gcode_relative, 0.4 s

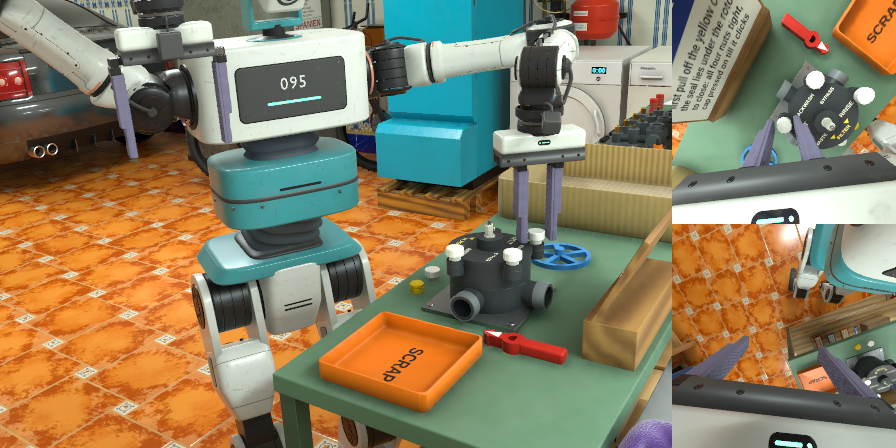R 290 -234 308, 0 0 -100, 0 100 0, 128. L 478 268 114, 0 0 -100, -32 -95 0, 35. Camera 1325 -416 528, -87 35 -34, 40 91 -7

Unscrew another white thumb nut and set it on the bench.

T2 G91 G1 X0.1 Y-0.3 Z0.0 A0.0 B0.0 C5.6 S0.0
